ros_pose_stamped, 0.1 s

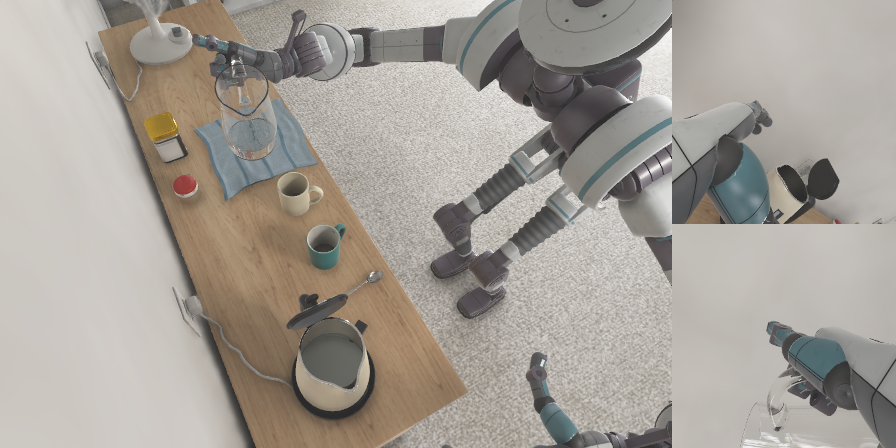R 754 -282 399, 58 76 30, 81 -59 -6, 0, tips 86 117 98, 31 56 80, 7 55 69. L 619 424 312, 21 -96 -17, -98 -21 0, 119, tips 21 44 130, 30 -160 131, 6 -160 132. Camera 870 424 1011, -23 -45 -86, -89 46 0
right_pose: {position: {x: 0.7540, y: -0.2816, z: 0.3992}, orientation: {x: -0.537, y: -0.246, z: -0.711, w: 0.381}}
right_gripper: {position: 0.0000}
right_thumb: {thumb_x: 0.0857, thumb_y: 0.1170, thumb_z: 0.0981}
right_index: {index_x: 0.0313, index_y: 0.0555, index_z: 0.0803}
right_middle: {middle_x: 0.0068, middle_y: 0.0552, middle_z: 0.0692}
left_pose: {position: {x: 0.6187, y: 0.4237, z: 0.3122}, orientation: {x: 0.595, y: -0.482, z: 0.500, w: 0.404}}
left_gripper: {position: 0.1190}
left_thumb: {thumb_x: 0.0211, thumb_y: 0.0440, thumb_z: 0.1302}
left_index: {index_x: 0.0301, index_y: -0.1596, index_z: 0.1305}
left_middle: {middle_x: 0.0057, middle_y: -0.1604, middle_z: 0.1317}

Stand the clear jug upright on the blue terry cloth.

right_pose: {position: {x: 0.7415, y: -0.3304, z: 0.3852}, orientation: {x: -0.521, y: -0.205, z: -0.730, w: 0.391}}
right_thumb: {thumb_x: 0.0834, thumb_y: 0.1180, thumb_z: 0.0986}
right_index: {index_x: 0.0326, index_y: 0.0575, index_z: 0.0751}
right_middle: {middle_x: 0.0070, middle_y: 0.0583, middle_z: 0.0664}
left_pose: {position: {x: 0.6179, y: 0.4237, z: 0.3127}, orientation: {x: 0.595, y: -0.483, z: 0.500, w: 0.404}}
left_thumb: {thumb_x: 0.0214, thumb_y: 0.0439, thumb_z: 0.1300}
left_middle: {middle_x: 0.0058, middle_y: -0.1602, middle_z: 0.1309}
